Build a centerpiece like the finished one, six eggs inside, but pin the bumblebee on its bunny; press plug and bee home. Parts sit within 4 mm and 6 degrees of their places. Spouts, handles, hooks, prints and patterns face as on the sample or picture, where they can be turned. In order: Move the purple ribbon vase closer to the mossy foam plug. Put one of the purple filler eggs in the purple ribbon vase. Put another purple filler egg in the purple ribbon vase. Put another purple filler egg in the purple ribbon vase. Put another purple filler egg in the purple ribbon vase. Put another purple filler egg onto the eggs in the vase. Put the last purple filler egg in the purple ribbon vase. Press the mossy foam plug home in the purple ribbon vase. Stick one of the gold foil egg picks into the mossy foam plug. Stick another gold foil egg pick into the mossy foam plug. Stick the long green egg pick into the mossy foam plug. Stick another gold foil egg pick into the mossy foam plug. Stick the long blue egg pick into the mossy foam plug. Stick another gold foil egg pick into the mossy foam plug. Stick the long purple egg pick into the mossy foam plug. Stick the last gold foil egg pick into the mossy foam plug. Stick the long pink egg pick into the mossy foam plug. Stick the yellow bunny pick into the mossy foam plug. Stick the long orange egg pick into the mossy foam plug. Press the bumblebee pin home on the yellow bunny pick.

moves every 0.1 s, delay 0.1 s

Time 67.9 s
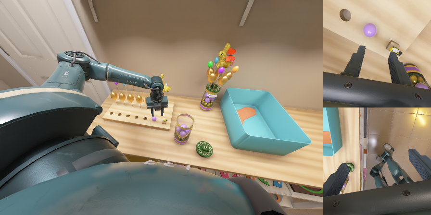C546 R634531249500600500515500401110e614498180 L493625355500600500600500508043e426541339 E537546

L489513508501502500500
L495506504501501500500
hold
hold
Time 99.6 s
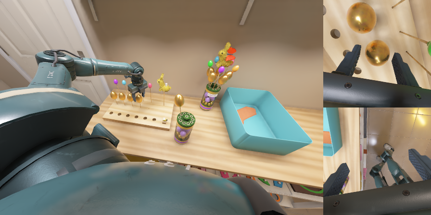C546 R634530249500600500515500401110e614497180 L462620387490599510573500569058e416538333 E537546

L500508501
hold
hold
L500500500500500500483
hold
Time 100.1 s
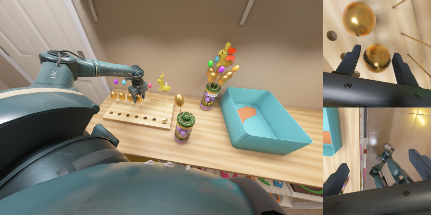C546 R634530249500600500515500401110e614497180 L462623387491599510573500569058e418539334 E537546

hold
hold
L500499499500500500495
hold
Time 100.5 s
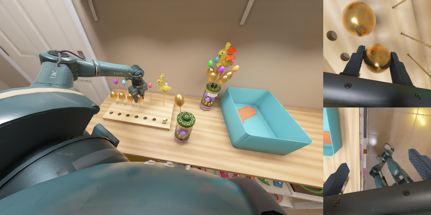C546 R634530249500600500515500401110e614497180 L462623387491599510573500569044e418539334 E537546

hold
L500500500
hold
L500499500
L500495500
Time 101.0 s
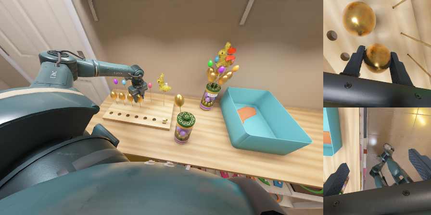C546 R634530249500600500515500401110e614497180 L462623387491599510573500569044e417539334 E537546

L500488500
L500479500
L500473499
L504470495501499499500
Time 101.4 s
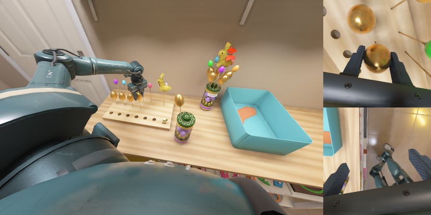C546 R634530249500600500515500401110e614497180 L462616387491599510573500569044e416538334 E537546

L508470490
L515469482501500498500
L521468475501500497500
L525468469501500497500
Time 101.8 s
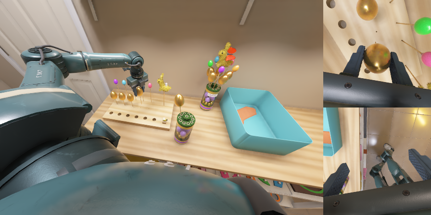C546 R634530249500600500515500401110e614497180 L467603381493599512572497569044e412535331 E537546

L527470466500500498500
L527472464500500497500
L528474464501500497500
L528476463501500497500e505491503
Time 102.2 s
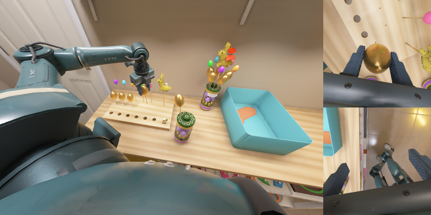C546 R634530249500600500515500401110e614497180 L478590367497599514572493569044e411534330 E537546

L529477462501500497500
L529478462501500497500
L529479462501500496500
L530480461501500496500
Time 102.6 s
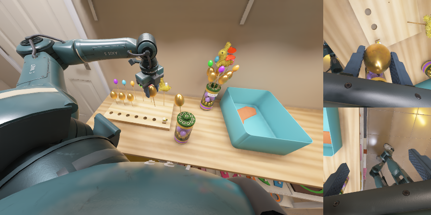C546 R634529249500600500515500401110e614497181 L490580350501599516571488569044e414530332 E537546

L532482462501500496500
L534486463502500496500e530483513
L535490464502500495500e534482512
L534496469501500496500e535487512
